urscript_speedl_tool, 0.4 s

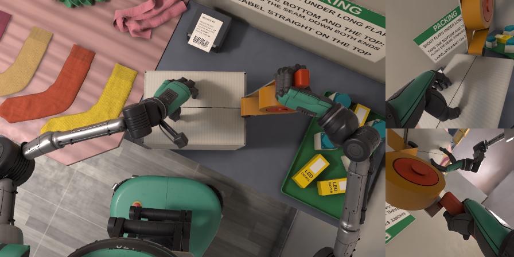R 198 727 232, -10 10 99, -98 16 -11, 0, tips 38 74 94, 19 33 94, 6 30 76, -8 26 74, -18 28 83. L -30 950 176, 13 99 -5, -57 3 -82, 58, tips 16 -11 125, 21 -84 125, 4 -84 126, -13 -85 122, -28 -87 109. Base. Camera 1199, -1 99 12, 100 1 0

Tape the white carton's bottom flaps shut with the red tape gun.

speedl(in_tool([-0.002, 0.074, 0.009, 0.02, 0.02, -0.20]), a=5) # right
rq_move(255) # right
set_thumb([-0.004, 0.001, 0.000]) # right
set_index([0.000, 0.000, 0.000]) # right
set_middle([0.000, 0.000, 0.000]) # right
set_ring([0.000, 0.000, 0.000]) # right
set_little([0.000, 0.000, 0.000]) # right
speedl(in_tool([0.000, 0.000, 0.000, 0.00, 0.00, 0.00]), a=5) # left
rq_move(100) # left
set_thumb([-0.001, 0.003, 0.001]) # left
set_index([0.000, 0.000, 0.000]) # left
set_middle([0.000, 0.000, 0.000]) # left
set_ring([0.000, 0.000, 0.000]) # left
set_little([0.000, 0.000, 0.000]) # left
set_base([0.000, 0.000, 0.000])
